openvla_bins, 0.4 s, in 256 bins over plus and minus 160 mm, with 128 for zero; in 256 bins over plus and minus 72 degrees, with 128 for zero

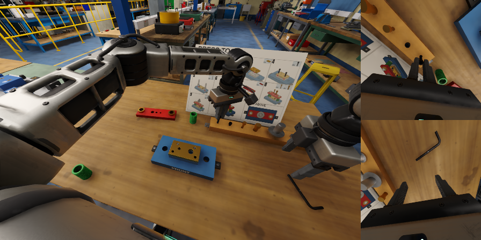R 311 113 333, 0 70 72, -28 69 -67, 72. L 161 -18 491, 0 69 72, -95 22 -21, 12. Base. Head 19 46. Camera 411, 0 -70 -72

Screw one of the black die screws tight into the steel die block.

128 128 128 128 128 128 166 99 102 68 128 117 116 0 128 128 128 128 128
